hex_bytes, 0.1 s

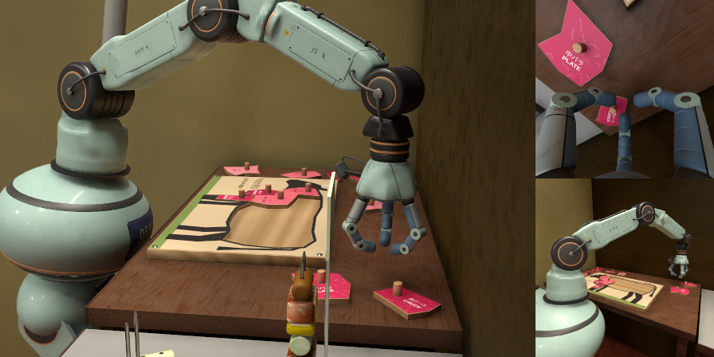R 183 360 983, -1 100 0, 96 1 28, 27, tips 0 -21 133, 19 11 132, -19 11 132. Base. Camera 424, 0 24 97, 100 0 0

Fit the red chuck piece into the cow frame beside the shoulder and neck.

76D811857800800800CE5800800800800800800800800800800800800
